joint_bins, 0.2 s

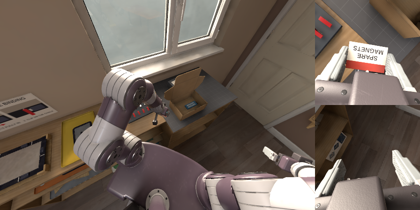R joints 65 -2 19 132 -89 -31 35, 309 -453 252, 66 -19 -73, -10 -98 16, 94. L joints -8 -16 58 113 -141 1 143, 383 147 141, 41 -5 -91, -11 -99 0, 74. Torso joints 708. Base. Head 23 54. Camera 8 27 774, 54 23 -81, 39 -92 0

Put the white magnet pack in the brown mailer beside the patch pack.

128 128 128 128 128 128 128 255 120 137 138 97 138 115 99 193 128 128 128 128 128 128
